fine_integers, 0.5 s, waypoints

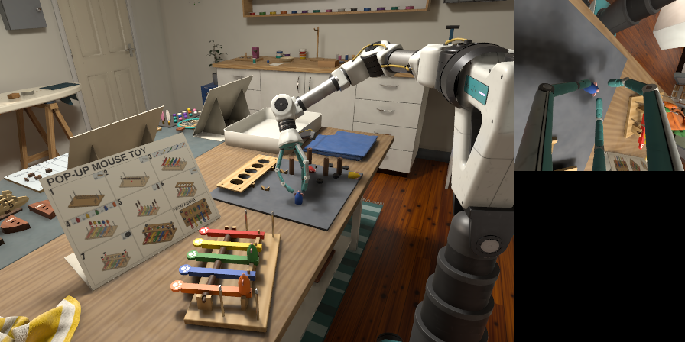R 424 -297 64, -27 53 -81, 34 83 43, 40, tips 0 -26 200, 23 13 199, -23 13 199. Base. Camera 313 690 612, 23 -87 -44, -97 -23 -4
42440,-29719,6440,-3792,-26578,-7201,3974,0,-2594,19993,2292,1291,19928,-2323,1288,19920,0,0,0

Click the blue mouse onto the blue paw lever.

42860,-29519,7146,-4402,-31034,-68,3976,0,-2589,19995,2360,1367,19968,-2289,1305,19901,-13,-8,-2
